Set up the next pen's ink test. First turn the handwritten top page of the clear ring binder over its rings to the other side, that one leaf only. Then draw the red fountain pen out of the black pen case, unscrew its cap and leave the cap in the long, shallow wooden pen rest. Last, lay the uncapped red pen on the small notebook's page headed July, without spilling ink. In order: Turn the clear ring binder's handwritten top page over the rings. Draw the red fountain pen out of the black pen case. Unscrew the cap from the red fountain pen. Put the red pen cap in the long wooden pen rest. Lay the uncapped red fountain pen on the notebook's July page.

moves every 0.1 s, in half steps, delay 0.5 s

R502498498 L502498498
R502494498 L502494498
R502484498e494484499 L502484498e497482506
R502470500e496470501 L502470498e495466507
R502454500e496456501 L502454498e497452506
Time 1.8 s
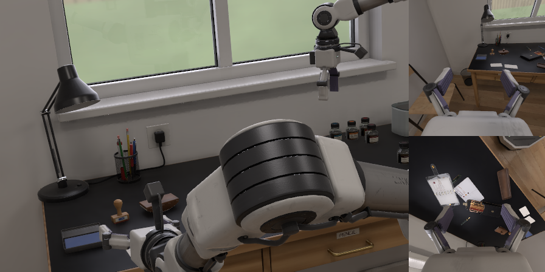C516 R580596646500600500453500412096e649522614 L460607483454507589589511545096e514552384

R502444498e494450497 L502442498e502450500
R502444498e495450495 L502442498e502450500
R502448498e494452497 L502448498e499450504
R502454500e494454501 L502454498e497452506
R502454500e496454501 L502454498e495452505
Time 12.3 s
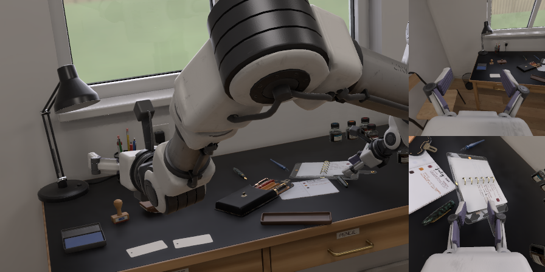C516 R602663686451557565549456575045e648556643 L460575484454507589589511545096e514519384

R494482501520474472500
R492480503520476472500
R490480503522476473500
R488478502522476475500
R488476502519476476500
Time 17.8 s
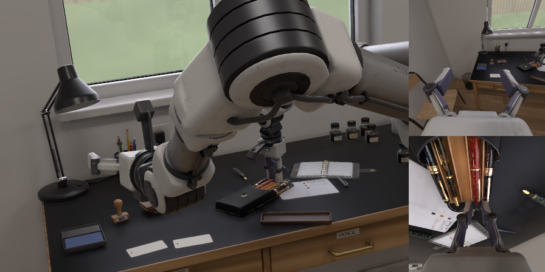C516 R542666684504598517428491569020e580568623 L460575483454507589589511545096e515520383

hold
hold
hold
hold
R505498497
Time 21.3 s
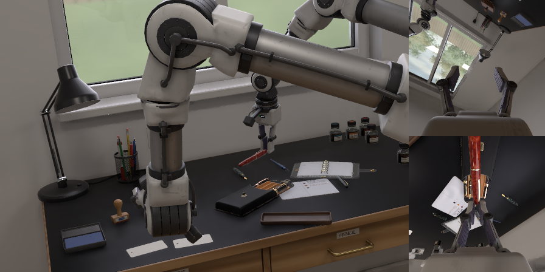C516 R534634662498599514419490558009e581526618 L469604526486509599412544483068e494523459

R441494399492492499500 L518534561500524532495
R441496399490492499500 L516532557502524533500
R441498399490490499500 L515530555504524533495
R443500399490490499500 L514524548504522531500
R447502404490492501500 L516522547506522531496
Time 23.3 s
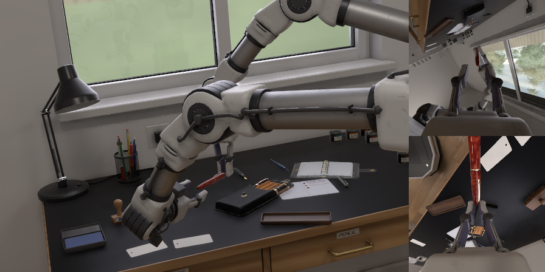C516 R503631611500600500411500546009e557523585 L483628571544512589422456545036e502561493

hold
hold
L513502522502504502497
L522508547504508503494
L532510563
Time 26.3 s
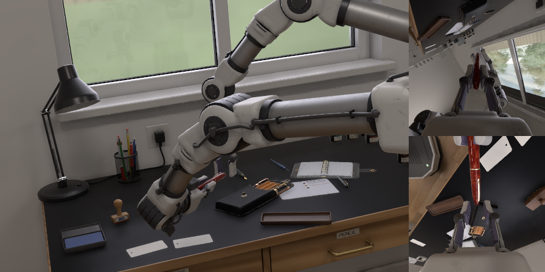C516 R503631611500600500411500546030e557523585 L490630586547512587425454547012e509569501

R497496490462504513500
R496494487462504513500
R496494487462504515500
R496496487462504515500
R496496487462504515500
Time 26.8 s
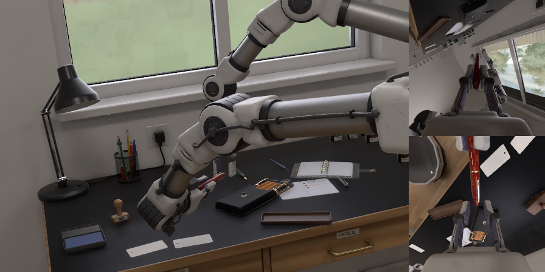C516 R503630610495599485412502547030e559525590 L490630586547512587425454547012e509569501

R496496487460504515500
R496496487460504515500
R496498487462504515500
R496498485462504513500
R496498485462504513500
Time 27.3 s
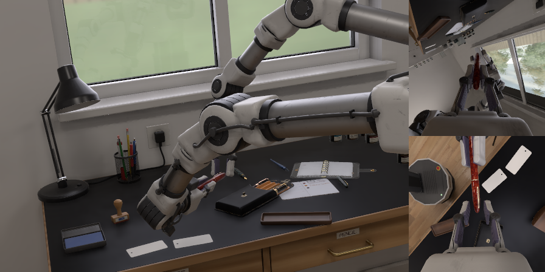C516 R501630607484588456412508548030e562531600 L490630586547512587425454547012e509569501

R496498483462504515500
R496498483462504515500
R498498486464502513500
R497498490475502509500
hold
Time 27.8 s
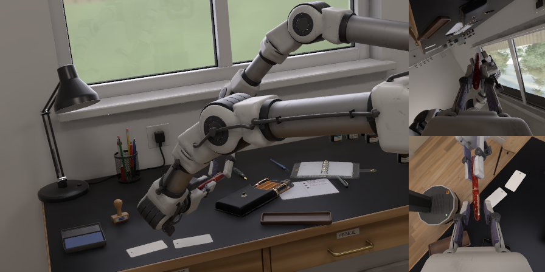C516 R500629605473567431413514547030e564542607 L490630586547512587425454547012e509569501

hold
R503498496500500500470
hold
hold
R503498496
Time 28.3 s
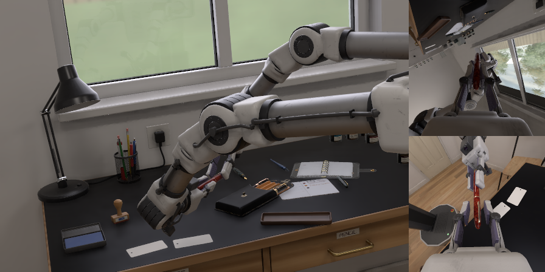C516 R498629603467547418412517545030e565553609 L490630586547512587425454547012e509569501

hold
hold
hold
hold
hold
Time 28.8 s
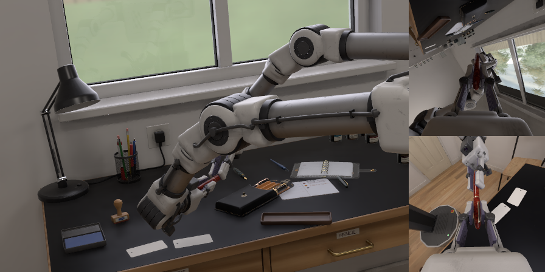C516 R498630603467546418412517545014e565554609 L490630586547512587425454547012e509569501

R501498494
hold
hold
hold
R503498494505502509500 L503498496479494459500
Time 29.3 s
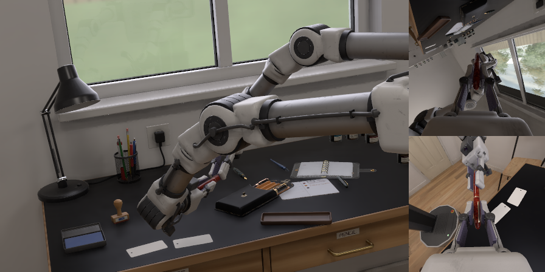C516 R498630603467546418412517545014e565553609 L490630586548512587425454547012e509569501

R505496495510502517500 L503498496457488419500
R505496495513504522500 L505498497444486395500
R505496497513502524500 L505498497440486393500
R503498496513502524500 L505500497442486393500
R503496496513504522500 L505498497442486393500
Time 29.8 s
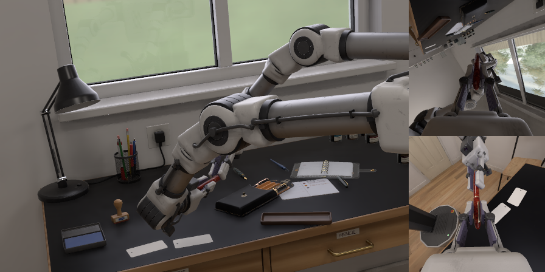C516 R498630602466547418412516546014e565553609 L490630586547512587421462548013e508569501

R503496496513504522500 L505498497442486393500
R503496496513504524500 L505496497440488393500
R503498496513504524500 L505498497440486393500
R503498496513504522500 L505498497442486393500
R503498496513504522500 L505496497442486393500
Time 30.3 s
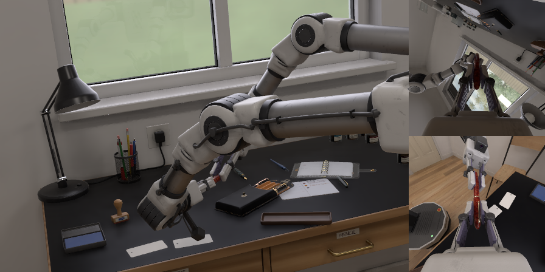C516 R499630602455547424413494548014e567545610 L490630586547511588426559532012e508569501

R503498496513504522500 L505496497442486391500
R501498496513504522500 L505496497442486393500
R501498496513504522500 L503496496442486393500
R501498496513504522500 L503496496442488393500
R503500496513502522500 L503496496444486393500
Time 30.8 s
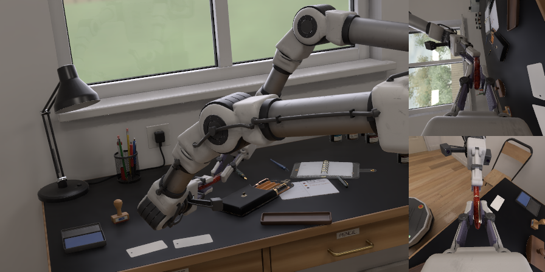C516 R500630602444545430417472549014e569541612 L490630586547511588504599485012e508569501

R503500496513502522500 L503496496442486391500
R503500494513502522500 L503496496442486393500
R503500494513502522500 L503496496442486391500
R503500494513502522500 L503498496442486393500
R503500494513502522500 L500498498442486393500
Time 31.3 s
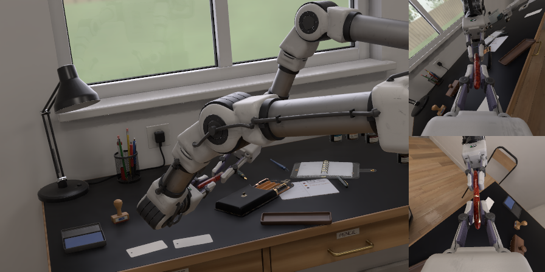C516 R500630602434540437426452547014e570540612 L490630586547511587579540453012e508569501

R503500494513502522500 L500498498442486393500
R503500494513502522500 L500498498442486391500
R505500495513500524500 L502498498442484391500
R505500495513500524500 L502498498442484393500
R503500494511500522500 L502498498440484393500
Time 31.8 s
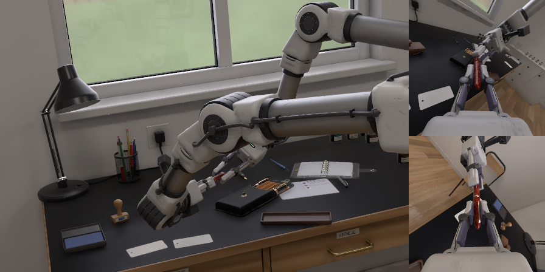C516 R501630601425533443439434543014e570541613 L490630586547512587575442467012e508569500

R503500496506500513500 L500498498442486393500
L501498496445486400500
R504498501 L501500496465490435500
R506498503500500500500 L503498496484496472500
R506498503
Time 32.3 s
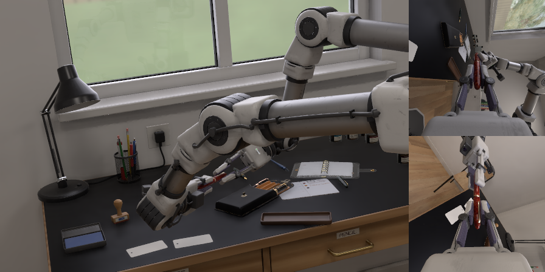C516 R501631601418523448454419536014e570544613 L490630586548512587497401515012e508569500

hold
hold
L501498496
hold
hold
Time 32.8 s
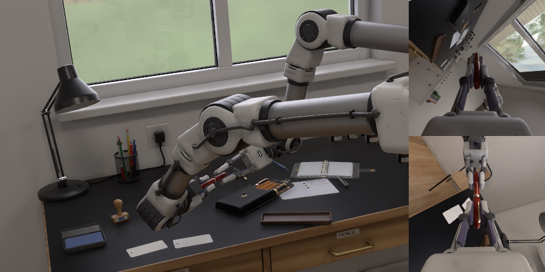C516 R502631602418522448456418535014e570545614 L490630586548511587451421537012e508569500

R510500514
R520502531
R530504549
R531504553500502500500
R530504545493510491500
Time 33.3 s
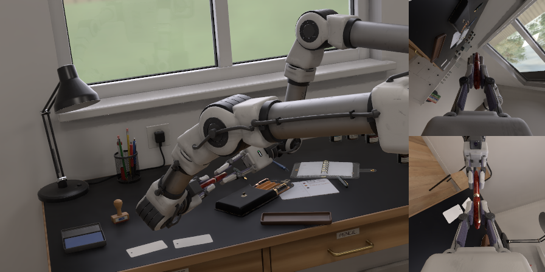C516 R502631602418522448455418535014e570545614 L490630586548511587452421537012e508570500

R528506532487518480500 L503496496
R530506520481522475500
R532508515481524475500
R539510511479526477500
R543512508479526477500
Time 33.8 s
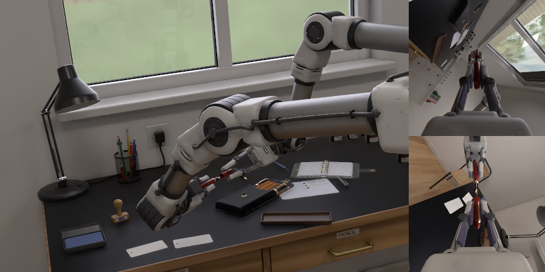C516 R508632613417523449455419538014e577547621 L490630586548512587452421537012e508570500

R548514505479526479500
R552516501481528479500
R553518497481528479500
R555520497480528481500
R555522496478528483500
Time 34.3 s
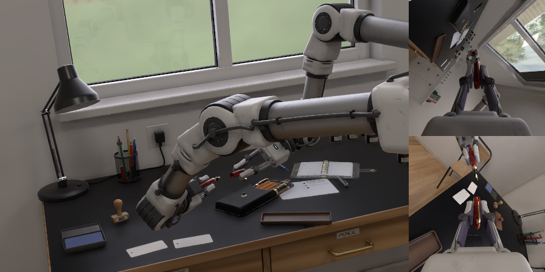C516 R516635617413532462451437560014e584542625 L490630586548512587452421537012e508570500

R553524493478530483500
R554526491480530485500
R552528491480532485500
R550528491480532487500
R548530490480532487500
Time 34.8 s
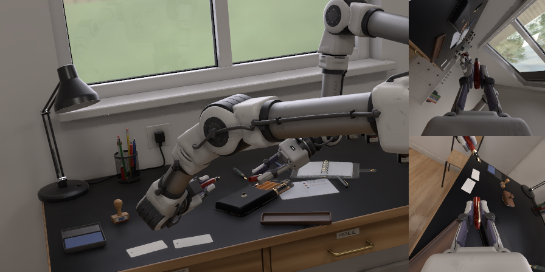C516 R529640618412541477459457581014e592540630 L490630586548511587452421537012e508570500

R544532490479532489500
R540534491479534489500
R532536490481534491500
R527536492481534491500
R519538493481534493500
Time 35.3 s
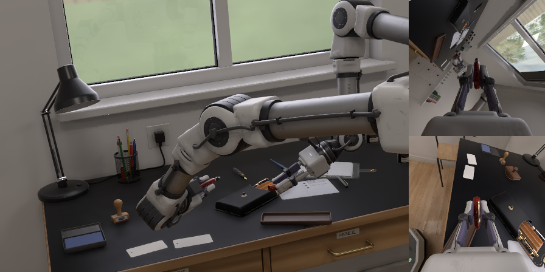C516 R541647616413549492479477595014e596543633 L490630586548512587452421537012e508570500

R513536496482532496500
R506524497488522496500
hold
hold
hold
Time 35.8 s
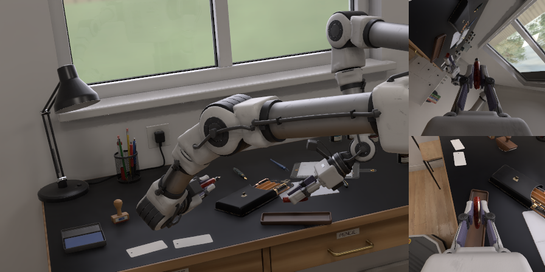C516 R549657615417556507506495600014e590551631 L490630586548512587452421537012e508570500

hold
hold
R498498498
hold
hold
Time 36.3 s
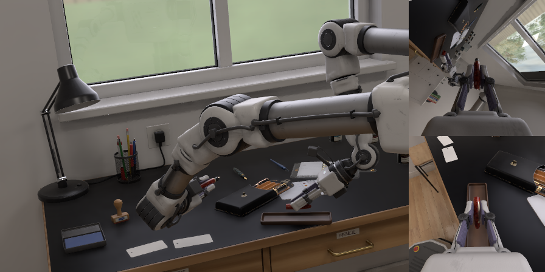C516 R550660615419557513515500599014e586553629 L490630586548512587452421537012e508570500

hold
R502516498500502500500
R502532498
R503534496
R502524498
